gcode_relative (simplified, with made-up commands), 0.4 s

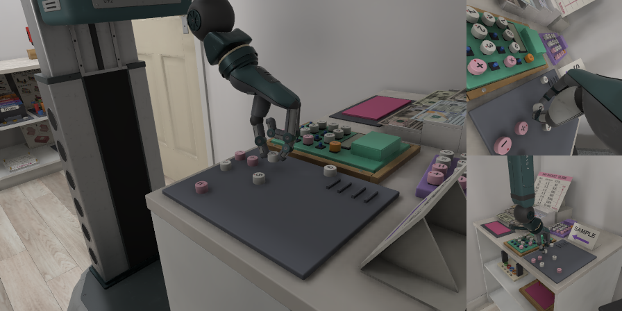R 531 35 819, 7 -20 -98, 94 33 0, 6, tips 15 33 125, 15 62 125, 6 44 70. Camera 880 -347 1041, -70 59 -40, 67 74 -7

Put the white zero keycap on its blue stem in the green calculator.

G91 G1 X-31.0 Y92.6 Z16.7 A0.0 B-0.1 C12.3 S0.0
M100 (thumb) 0.4 0.9 -0.5
M100 (middle) 0.0 0.1 -1.6
